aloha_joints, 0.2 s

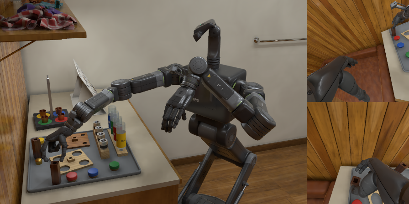R joints 88 20 -81 39 52 -49 88, 797 -230 947, 40 38 -83, 69 -73 0, 46, tips 15 17 124, 24 77 126, 6 77 125, -10 41 66, -21 39 60. L joints 93 34 -52 105 63 -111 56, 499 150 1135, -1 0 -100, -100 0 1, 96, tips 15 12 123, 21 -106 124, 4 -106 125, -13 -107 122, -28 -104 102. Torso joints 261. Base. Camera 1366 825 1665, -69 -62 -38, -68 74 1
[1.631, 0.588, -0.905, 1.835, 1.097, -1.930, 0.979, 1.00, 0.015, 0.012, 0.123, 0.021, -0.106, 0.124, 0.004, -0.106, 0.125, -0.013, -0.107, 0.122, -0.028, -0.104, 0.102, 1.528, 0.345, -1.408, 0.682, 0.905, -0.855, 1.537, 0.47, 0.015, 0.017, 0.124, 0.024, 0.077, 0.126, 0.006, 0.077, 0.125, -0.010, 0.041, 0.066, -0.021, 0.039, 0.060, 0.261, 0.000, 0.000, 0.000]

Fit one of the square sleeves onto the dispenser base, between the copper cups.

[1.631, 0.588, -0.905, 1.835, 1.097, -1.930, 0.979, 1.00, 0.015, 0.012, 0.123, 0.021, -0.106, 0.124, 0.004, -0.106, 0.125, -0.013, -0.107, 0.122, -0.028, -0.104, 0.102, 1.495, 0.337, -1.408, 0.666, 0.884, -0.821, 1.551, 0.43, 0.015, 0.018, 0.124, 0.024, 0.076, 0.126, 0.006, 0.077, 0.126, -0.010, 0.040, 0.066, -0.020, 0.039, 0.060, 0.261, 0.000, 0.000, -0.001]
